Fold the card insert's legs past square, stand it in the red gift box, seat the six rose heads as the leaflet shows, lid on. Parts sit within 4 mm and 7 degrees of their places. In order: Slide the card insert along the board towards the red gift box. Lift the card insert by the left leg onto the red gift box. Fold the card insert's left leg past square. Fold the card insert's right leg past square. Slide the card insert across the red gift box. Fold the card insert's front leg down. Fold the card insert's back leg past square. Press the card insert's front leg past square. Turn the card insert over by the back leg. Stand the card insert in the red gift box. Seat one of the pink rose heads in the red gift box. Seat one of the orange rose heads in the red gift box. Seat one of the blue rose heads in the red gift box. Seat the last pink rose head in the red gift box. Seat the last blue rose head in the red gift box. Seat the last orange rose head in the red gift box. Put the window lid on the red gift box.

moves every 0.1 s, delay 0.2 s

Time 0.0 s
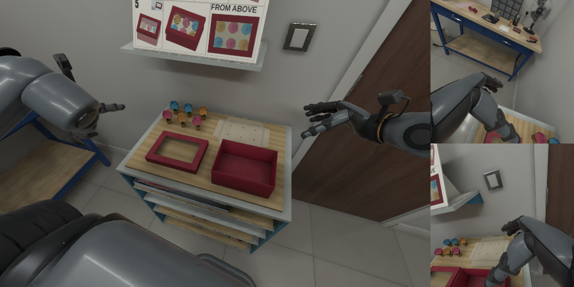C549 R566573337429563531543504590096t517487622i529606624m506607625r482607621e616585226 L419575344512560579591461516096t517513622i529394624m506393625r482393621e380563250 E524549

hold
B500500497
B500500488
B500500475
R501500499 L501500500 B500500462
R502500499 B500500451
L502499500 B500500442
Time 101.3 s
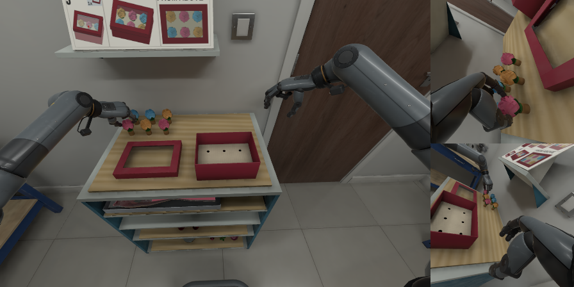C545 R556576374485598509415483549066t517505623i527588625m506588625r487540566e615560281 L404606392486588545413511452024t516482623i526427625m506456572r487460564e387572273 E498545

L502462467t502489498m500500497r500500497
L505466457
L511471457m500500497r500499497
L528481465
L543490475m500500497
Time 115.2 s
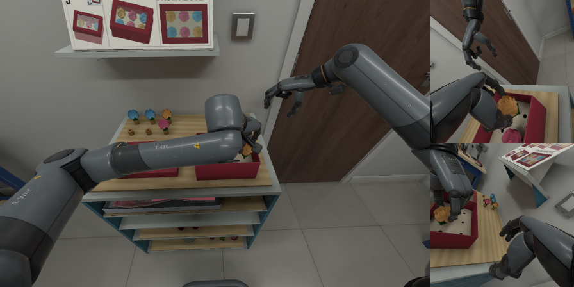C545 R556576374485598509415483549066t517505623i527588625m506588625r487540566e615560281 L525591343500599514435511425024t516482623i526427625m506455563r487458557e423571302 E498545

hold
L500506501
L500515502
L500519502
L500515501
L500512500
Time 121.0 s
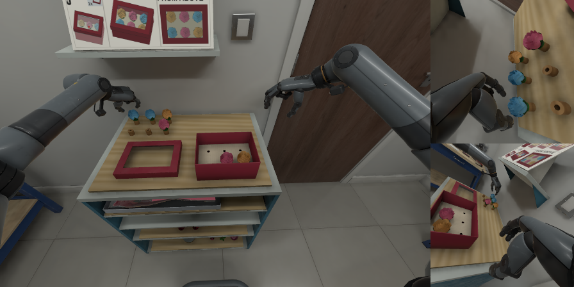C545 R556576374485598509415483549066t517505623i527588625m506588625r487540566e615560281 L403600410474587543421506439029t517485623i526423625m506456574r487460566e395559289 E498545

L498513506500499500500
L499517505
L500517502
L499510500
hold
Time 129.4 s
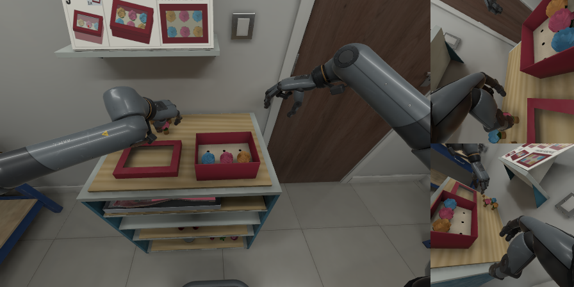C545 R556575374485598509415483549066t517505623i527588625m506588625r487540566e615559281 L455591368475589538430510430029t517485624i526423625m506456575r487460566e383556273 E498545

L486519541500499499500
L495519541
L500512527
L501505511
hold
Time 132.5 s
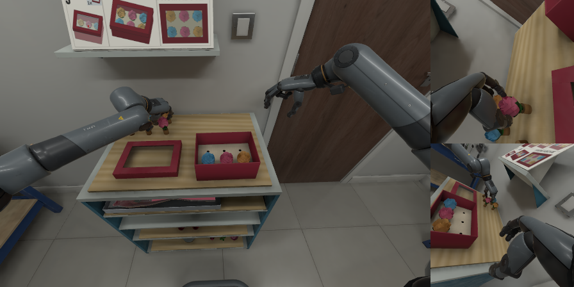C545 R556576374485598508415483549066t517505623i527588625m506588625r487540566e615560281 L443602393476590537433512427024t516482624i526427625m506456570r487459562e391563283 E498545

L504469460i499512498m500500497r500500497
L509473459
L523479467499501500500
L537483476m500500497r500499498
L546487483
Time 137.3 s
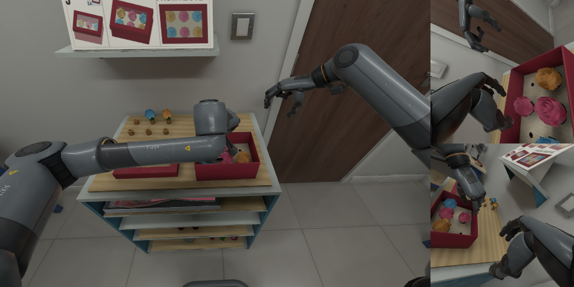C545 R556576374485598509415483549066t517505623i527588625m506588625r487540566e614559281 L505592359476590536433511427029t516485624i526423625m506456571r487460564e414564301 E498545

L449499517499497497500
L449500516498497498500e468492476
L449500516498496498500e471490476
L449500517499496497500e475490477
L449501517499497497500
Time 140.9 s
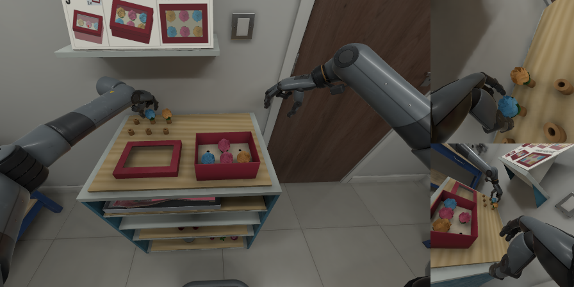C545 R556575374485598509415483549066t517505623i527588625m506588625r487540566e615559281 L422607413484596524449513415034t516488624i527419625m506456575r487459566e402561294 E498545

Lt500496500i499506500
Lt500496500i499506500
Lt501501500i500502500
Lt501497500i500505499m500500499
Lt501492499i499508498m500500497r500500497
Lt501488498i499510497
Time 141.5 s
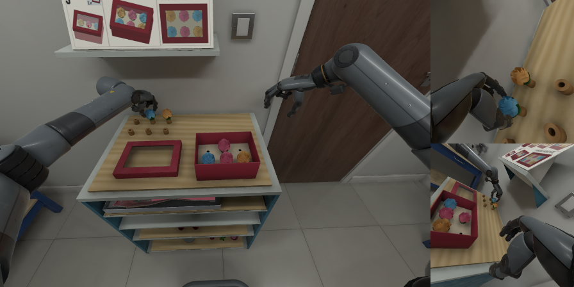C545 R556575374485598509415483549066t517505623i527588625m506588625r487540566e615559281 L422607413484596524449513415025t516483624i526426626m506456575r487459566e402561294 E498545

Lm500500497
L500492500t501488498i499511498m500500497r500500497
L500478500m500500497
L500470489m500500497r500500497
L501474470m500500497r500500497e470487475
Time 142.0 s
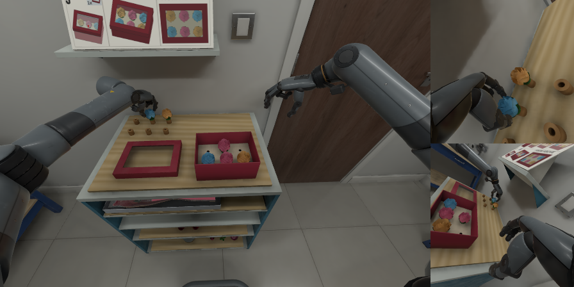C545 R556575374485598509415483549066t517505623i527588625m506588625r487540566e615559281 L422606413484596524449513415023t516482623i526427625m506456571r487459563e402560294 E498545

L501477456
L500477452m500500497r500499497
L505476455
L513476458499500500500t503489499m500500497
L525480464m500499498r500499499
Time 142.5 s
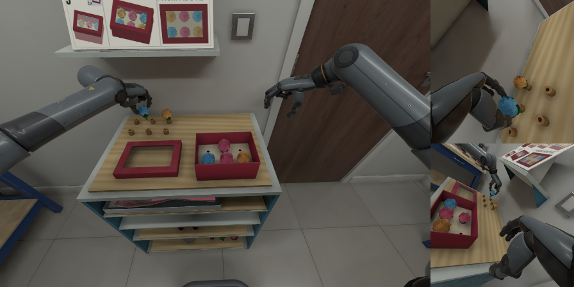C545 R556575374485598509415483549066t517505623i527588625m506588625r487540566e615560281 L423592398484596524449513415023t515481623i526427625m506456567r487459559e388554282 E498545

L537486473
L546492481
L551495486
L551496487499499500500e511502517
L551495487
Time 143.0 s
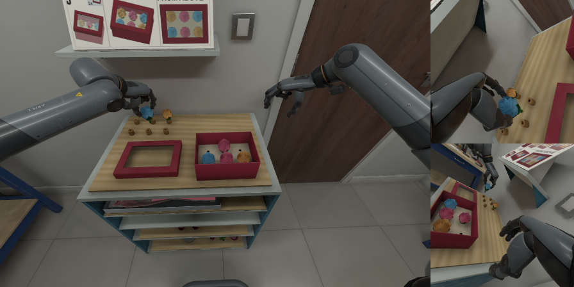C545 R556575374485598509415483549066t517505623i527588625m506588625r487540566e615560281 L437583381484596524449513415024t516482624i526428625m506455564r486458557e383550275 E498545

L550495487
L550496486
L549495487
L550495487
L550496487
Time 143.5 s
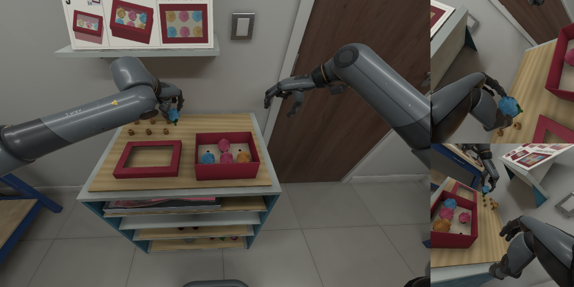C545 R556575374485598509415483549066t517505623i527588625m506588625r487540566e615559281 L464580374483596524450513414024t516482624i526428625m506455564r486458557e391553285 E498545

L550498487
L551498487e531500523
L550499487e534499522
L550500486e537499521
L550501486499500499500e539500519
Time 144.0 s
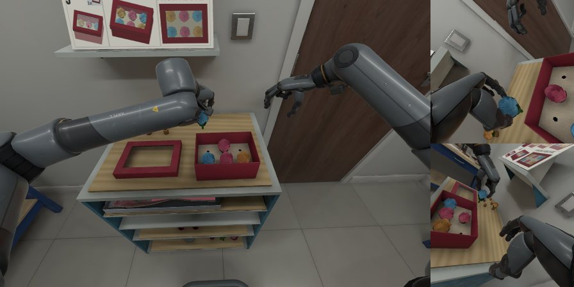C545 R556575374485599509415483549066t517505623i527588625m506588625r487540566e615559281 L491579367483596524450513414024t516482624i526428625m506455564r486458557e406554298 E498545

L550501487e541499517
L550503487e541499514
L540515489e533504509
L523532494e516514502
L508534498e505515499
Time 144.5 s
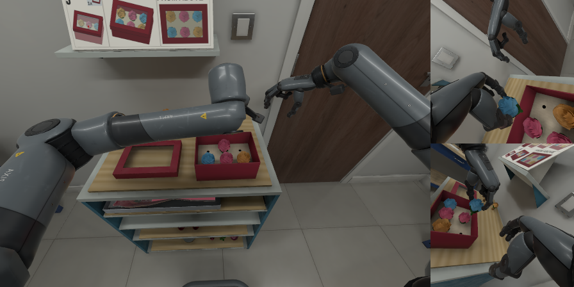C545 R556576374485598509415483549066t517505623i527588625m506588625r487540566e615560281 L518579360483596523450512414024t516482624i526428625m506455564r486458557e426554307 E498545

L501519499
L500505500
hold
hold
hold
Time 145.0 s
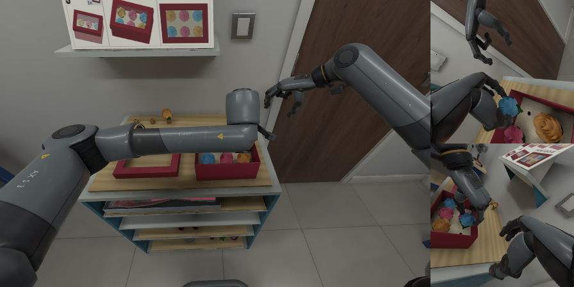C545 R556575374485598508415483549066t517505623i527588625m506588625r487540566e615559281 L524590358484596523450512414024t516482624i526428625m506455564r486458557e431559308 E498545

L499500500
hold
L500501500
L499510501
L499519502
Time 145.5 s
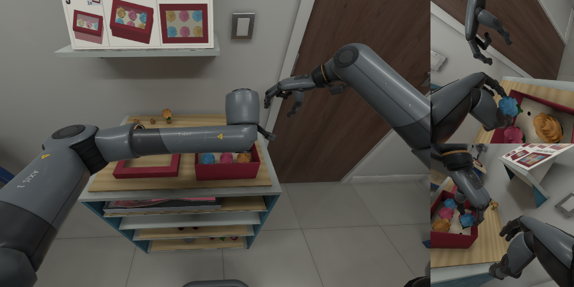C545 R556575374485598509415483549066t517505623i527588625m506588625r487540566e615559281 L524591358484596523450513414024t516482624i526428625m506455564r486458557e431559308 E498545

L499519502t501488498
L499513501
L500511500
L500511500
L500513500
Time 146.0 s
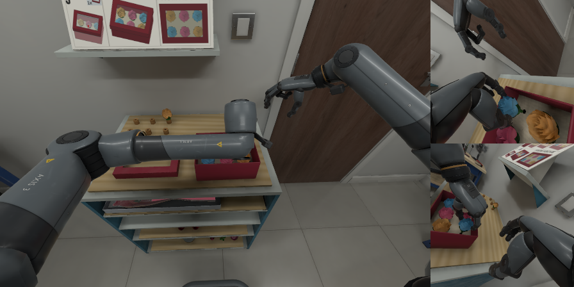C545 R556575374485598509415483549066t517505623i527588625m506588625r487540566e615559281 L524597359484596523450512414024t516482624i526427625m506455564r486458557e430562307 E498545

L500514500
L500509500
hold
hold
hold
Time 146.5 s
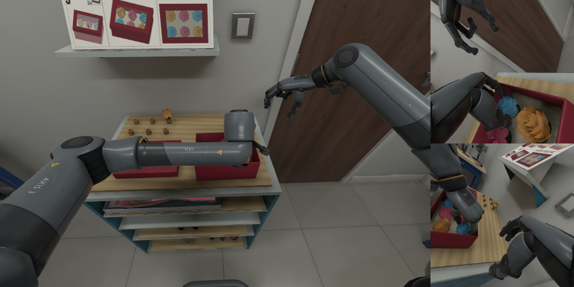C545 R556575374485598509415483549066t517505623i527588625m506588625r487540566e615559281 L524604359484596523450513414024t515482624i526427625m506455564r486458557e431565306 E498545

Lt501494499i499506499
Lt501500500i500501500
Lt500501500i500499500
Lt500501500i500498500
Lt500502500i500498500
Lt500503500i500497500
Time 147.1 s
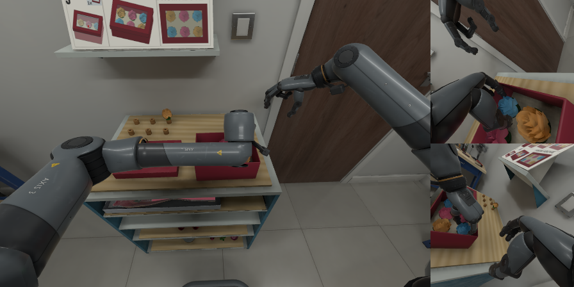C545 R556575374485598509415483549066t517505623i527588625m506588625r487540566e615559281 L524604359484596523450513414026t516483624i526426625m506455564r486458557e430565306 E498545

hold
Lt500501500m500501504r500501503
L499489500t501499500m500500506r500502506
L499468500m500500506r500502507e500483504
L490460502501500501500m500500506r500501506
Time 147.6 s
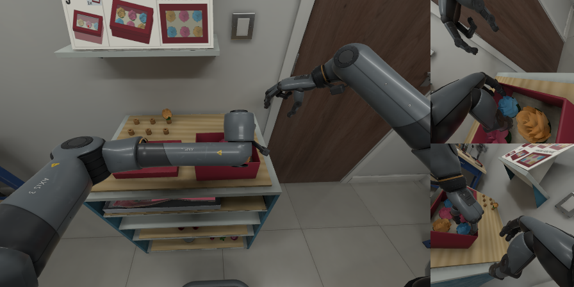C545 R556575374485598509415483549066t517505623i527588625m506588625r487540566e615559281 L524604359484596523450513414030t515486624i526423625m506455564r487458557e430565306 E498545

L474469507501501502500m500500505r500500504
L460483513502501503500m500501504
L453494516502502504500
L452499516502502504500r500500501e464495486
L452501516502502504500m500500501e465495484
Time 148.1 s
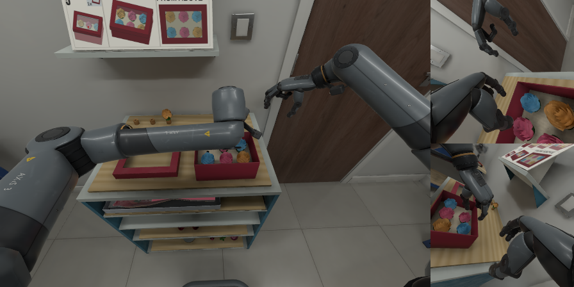C545 R556576374485598509415483549066t517505623i527588625m506588625r487540566e614560281 L514590362482595525449513415029t516485624i526423625m506456574r487460566e423559306 E498545

L452501516503502504500e466495482
L451501516503501504500e468494481
L451501516502501503500e470492480
L451501516502502503500
L452501516503502504500
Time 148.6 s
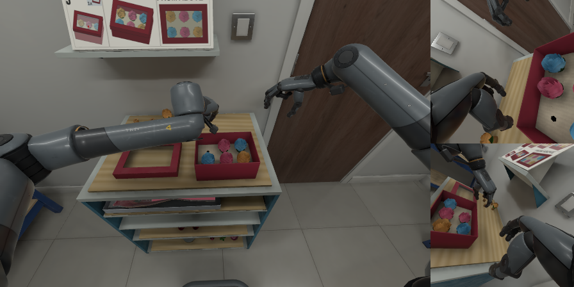C545 R556576374485598509415483549066t517505623i527588625m506588625r487540566e615560281 L488590371476592531445513417029t516485624i526423625m506456575r487460567e404556297 E498545

L452500516503502504500
L451500516502501504500
L451501516502501504500
L455503519503502503500
L459505526502502503500
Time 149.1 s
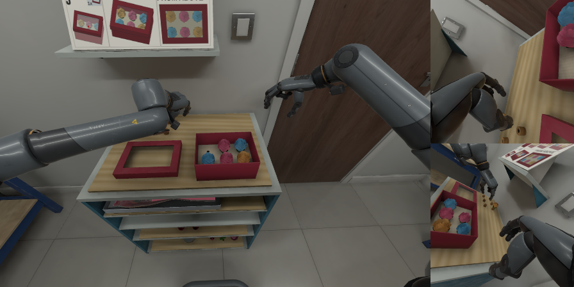C545 R556576374485598509415483549066t517505623i527588625m506588625r487540566e615560281 L462590380471589535442512420029t516485624i526423625m506456575r487460567e392552286 E498545

L469509535501501502500e505500506
Re499503501 L483513543501500501500e516504518
L494516546
L499517548
L501512537
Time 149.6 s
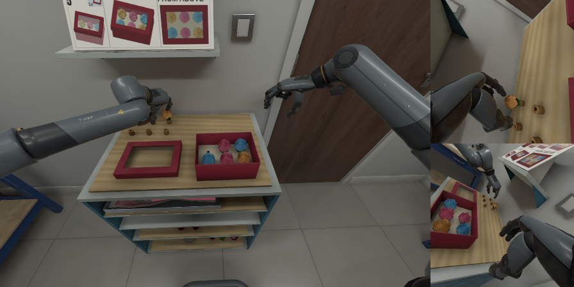C545 R556576374485598509415483549066t517505623i527588625m506588625r487540566e615560281 L443594396468587538439512422029t516485624i526423625m506456575r487460567e392552286 E498545

L501506518
L501501505
hold
hold
hold
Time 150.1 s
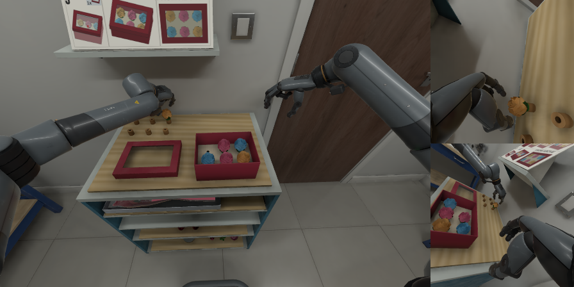C545 R556576374485598509415483549066t517505623i527588625m506588625r487540566e614560281 L442599411468587538439512422029t516485624i526423625m506456575r487460567e401555295 E498545

L500507504t500502500i500498500
L500513508t500504500i500496500
L500517506
L500516502
L499511500
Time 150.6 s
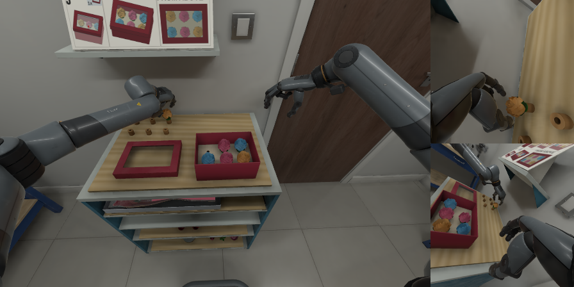C545 R556575374485598509415483549066t517505623i527588625m506588625r487540566e615560281 L442602413468587538439512422031t516486624i526421625m506456575r487460567e403557296 E498545

L500504499
hold
hold
Lt501496500i500503500
Lt501494500i500505500
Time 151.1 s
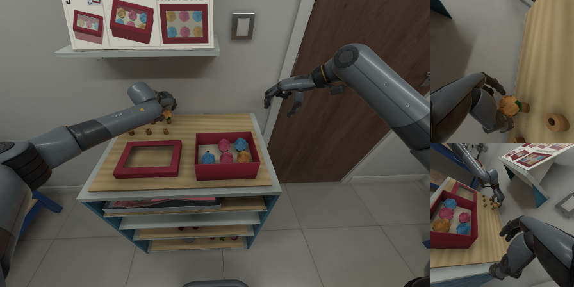C545 R556575374485598509415483549066t517505623i527588625m506588625r487540566e614560281 L442607413468587538439512422034t516488624i527419625m506456575r487460567e404559296 E498545

hold
Lt500496500i499505500
Lt500496500i500506500
Li500506500
Lt500499500i500503500
Lt500495499i499506499m500500499r500500499
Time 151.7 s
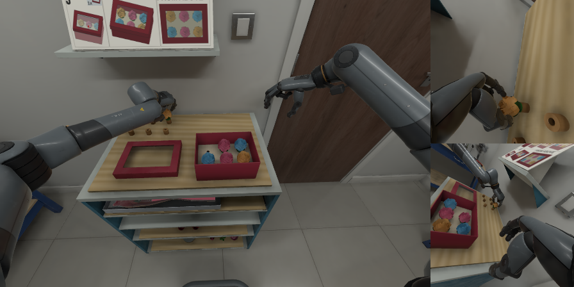C545 R556575374485598509415483549066t517505623i527588625m506588625r487540566e614560281 L442607413468587538439512422025t517483624i526425625m506456575r487460567e404559296 E498545

L500500500t500491499i499509498m500500497r500500497
Lt501489498i499510497
L500497500t501488498i499512497m500500497r500500497
L500485500m500500497r500500497
L500472496t502488498m500500497r500500497
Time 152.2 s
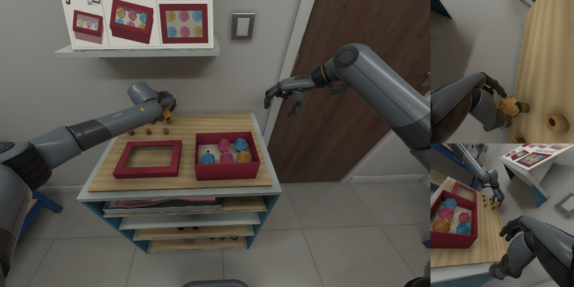C545 R556575374485598509415483549066t517505623i527588625m506588625r487540566e614560281 L442607413468587538439512422024t516482624i526427625m506456573r487460565e404559296 E498545

L501471480m500500497r500500497
L501476462e471485478
L501478454m500500497r500499497
L501477454
L505476456499499500500
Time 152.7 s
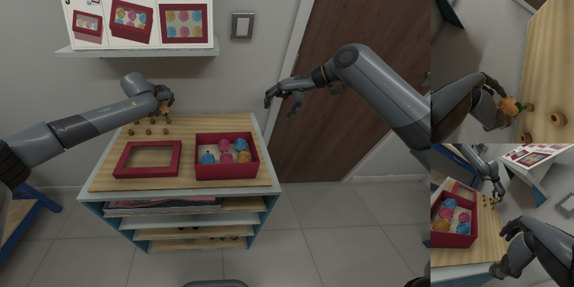C545 R556576374485598508415483549066t517505623i527588625m506588625r487540566e614560281 L443596405468586539439513422023t516481623i526427625m506456569r487460560e397554291 E498545

L511475459t503489498m500500497r500499498
L522477465
L533480469499499500500
L540486474m500499499r500499499e507495510
L543492476e510498515
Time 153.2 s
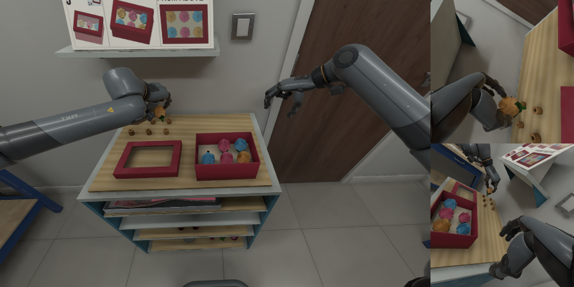C545 R556576374485598508415483549066t517505623i527588625m506588625r487540566e615560281 L448583383468586539440513421023t516482623i526428625m506456565r487458557e387547280 E498545

L545497475e514502517
L545499474e517505520
L544500475e520505521
L545500475e523504522
L544503476e525503522
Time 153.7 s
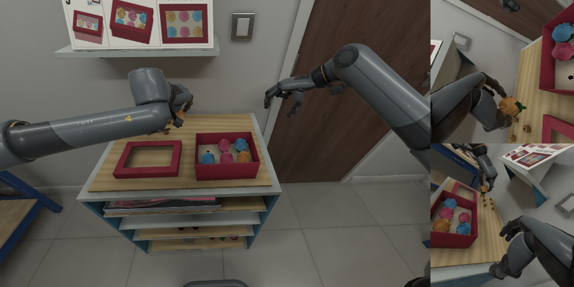C545 R556576374485598509415483549066t517505623i527588625m506588625r487540566e614560281 L470578369467586538441513421024t517482623i526428625m506455564r486457556e393547287 E498545

L542508477e527506521
L528522484499500500500
L514535492
L503527498
L500511500
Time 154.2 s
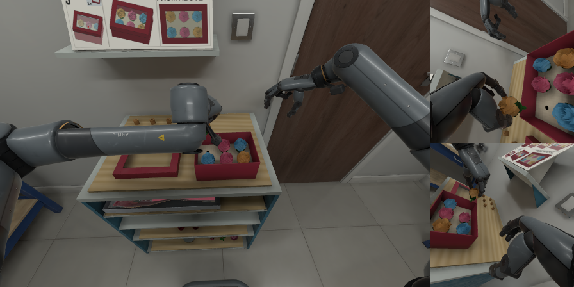C545 R556576374485598509415483549066t517505623i527588625m506588625r487540566e614560281 L491581358467586538440513421024t517482623i526428625m506455564r486457556e405551298 E498545

hold
hold
hold
hold
L500511500
